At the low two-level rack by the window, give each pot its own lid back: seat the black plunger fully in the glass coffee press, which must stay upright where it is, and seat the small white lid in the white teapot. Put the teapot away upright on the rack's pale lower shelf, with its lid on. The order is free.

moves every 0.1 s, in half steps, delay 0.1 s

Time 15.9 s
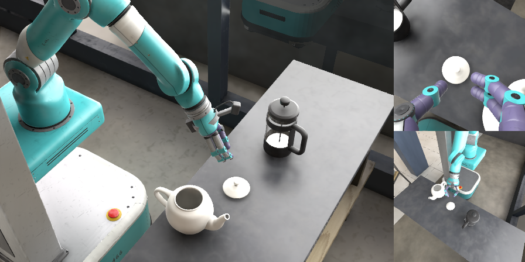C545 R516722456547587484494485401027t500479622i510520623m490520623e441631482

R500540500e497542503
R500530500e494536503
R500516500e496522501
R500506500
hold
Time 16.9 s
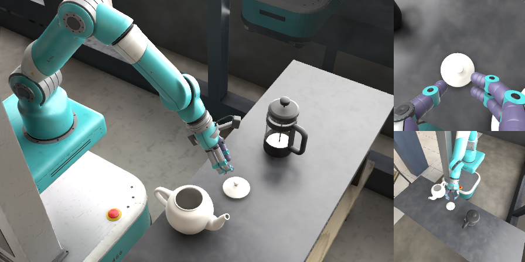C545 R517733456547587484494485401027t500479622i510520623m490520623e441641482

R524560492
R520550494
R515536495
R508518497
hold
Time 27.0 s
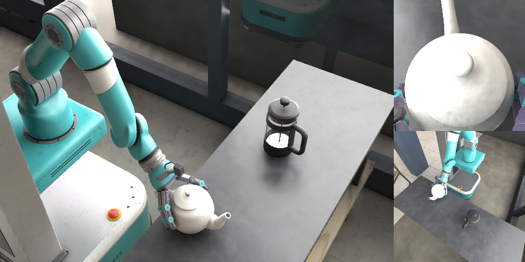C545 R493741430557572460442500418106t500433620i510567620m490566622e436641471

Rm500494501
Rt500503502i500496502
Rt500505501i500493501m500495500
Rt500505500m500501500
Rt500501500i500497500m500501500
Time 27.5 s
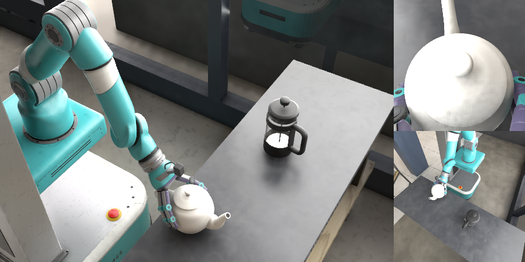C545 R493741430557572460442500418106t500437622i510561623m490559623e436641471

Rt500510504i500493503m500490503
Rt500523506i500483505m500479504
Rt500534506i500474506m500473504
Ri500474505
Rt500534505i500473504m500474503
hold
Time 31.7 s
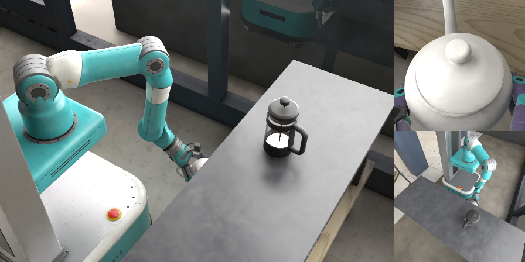C545 R501808510566572480471500404104t500439623i510558624m490557624e468701523

R539502462500496497500
R555504442499494496500
R562504435497494497500
R568504429497492497500
R568502429499490496500
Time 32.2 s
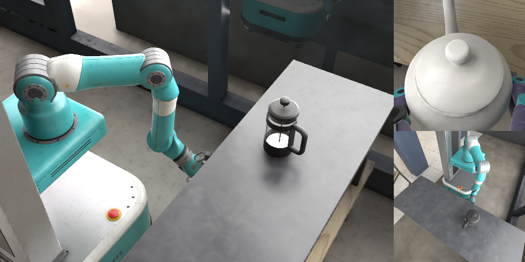C545 R511809500568571482475499403104t500439623i510558624m490557624e471703510

R567502428499490496500
R567504428499490496500
R562504435499490496500
R554504444499490496500
R535512464
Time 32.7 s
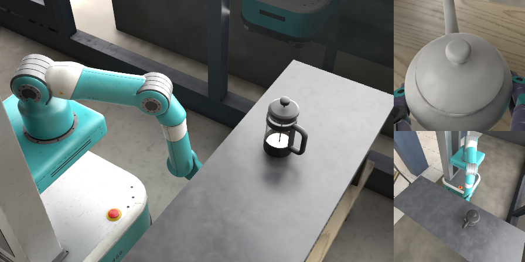C545 R528810482572569487483499401104t500439623i510558624m490557624e471708491

R515522484
R503522497500498500500
R500516500
R499510501
hold
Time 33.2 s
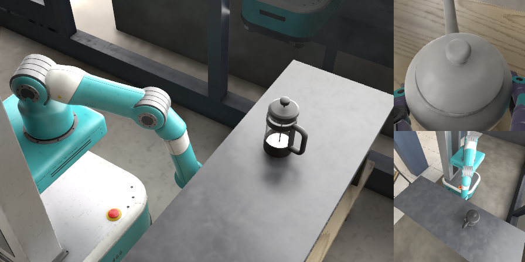C545 R533815477572568489487498401104t500439623i510558624m490557624e470714486

hold
R500500500t500525505i500481504m500481503
Rt500508503i500494502m500494502
Rt500499500i500501500m500501500
Rt500498499i500502500m500502500
Rt500497499i500503499m500503500
Rt500496498i500503498m500503500
Rt500494496i500507496m500509496
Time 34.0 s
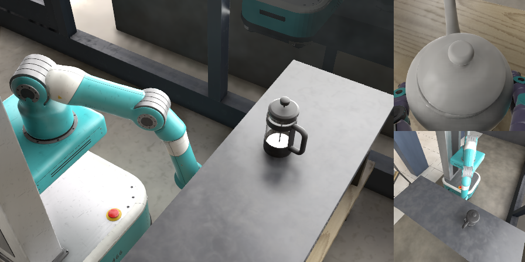C545 R533815477573568489487499401106t500436622i510562623m490561623e469715486

Rt500496498i500506497m500507497
hold
hold
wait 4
R497496500t500499499i500501499m500501499
R480482503t500493495i500508495m500507495
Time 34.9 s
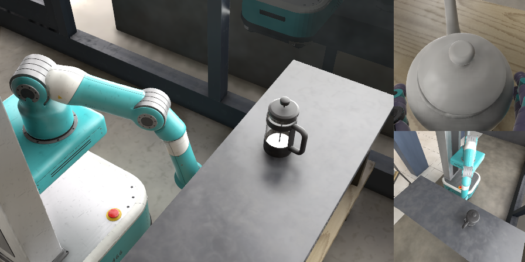C545 R533815477573568489487498401106t500431619i510568620m490568620e469715487

R461464506
R439448508i500506496
R425442511t500497498
R414448512
R411460514
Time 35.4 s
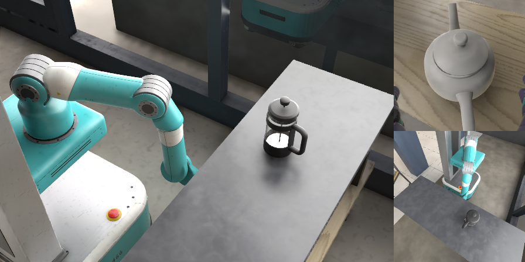C545 R522806479573568489487498401106t500424615i510575615m490575616e471702486

R425472511
R445480508
R470490505
hold
hold
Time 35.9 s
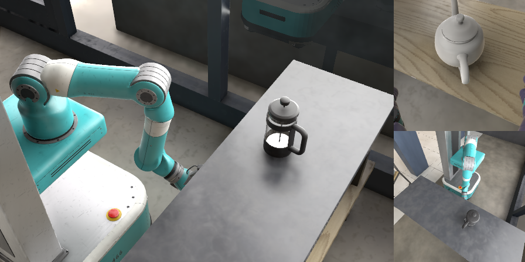C545 R505799481573568489487498401106t500423614i510576615m490575615e471695486

hold
hold
hold
hold
hold
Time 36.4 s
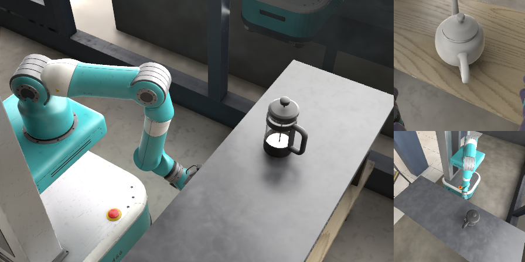C545 R505799481573568489487498401106t500423614i510576615m490575615e471695486

hold
hold
hold
hold
hold
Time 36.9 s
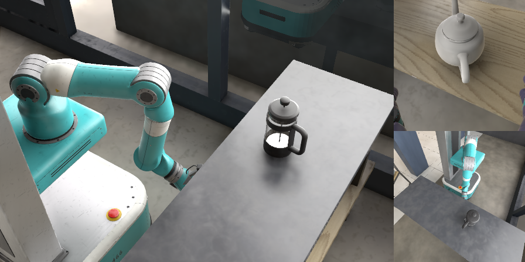C545 R505799481573568489487498401106t500423614i510576615m490575615e471695486

done
